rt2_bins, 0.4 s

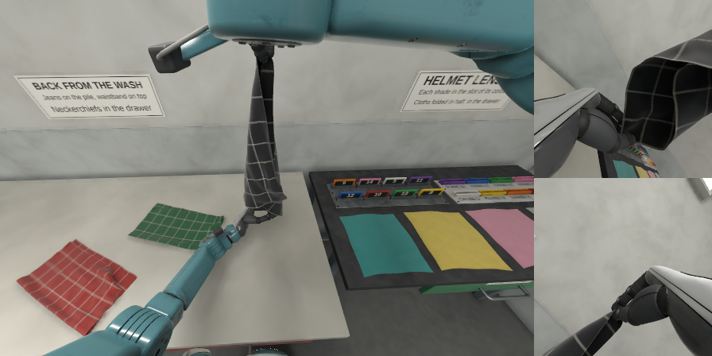R 465 8 1454, 70 -8 -71, 71 10 70, 0, tips 14 42 125, 21 50 126, 2 46 124. L 503 -20 995, -4 -98 21, -100 4 0, 1, tips 15 -37 124, 21 -58 126, 4 -48 125. Base. Head 0 42. Camera 115 0 1501, 74 0 -67, 0 -100 0

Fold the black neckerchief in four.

0 128 128 128 128 128 128 255 128 128 128 128 128 128 128 128 128 128 128 128 128 128 128 255 131 107 118 127 142 122 128 133 124 128 128 128 128 128
